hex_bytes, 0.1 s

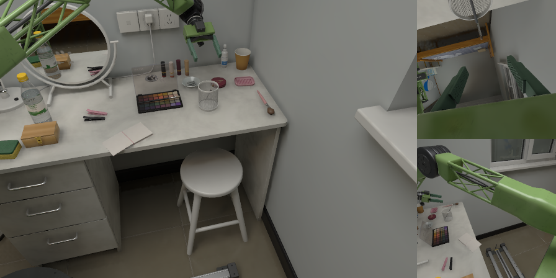R -2 553 1037, 30 41 -86, 94 0 33, 83. Base. Camera 772, 0 68 73, 100 0 0

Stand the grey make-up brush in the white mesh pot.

7C27FB7DC800800800005800800800
